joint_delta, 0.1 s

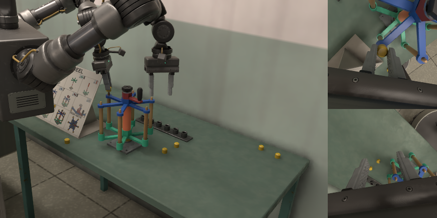R joints 145 42 -133 116 -78 32 82, 443 -372 333, -3 -8 -100, -93 36 0, 54. L joints 118 0 -100 118 -66 8 -8, 411 -27 245, 16 -13 -98, -61 -79 0, 21. Torso joints 715. Base. Camera -204 -1303 766, 53 75 -40, 83 -56 6

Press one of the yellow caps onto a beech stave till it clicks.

R501500500501500500500500 L485496491505502479504479 B500500500
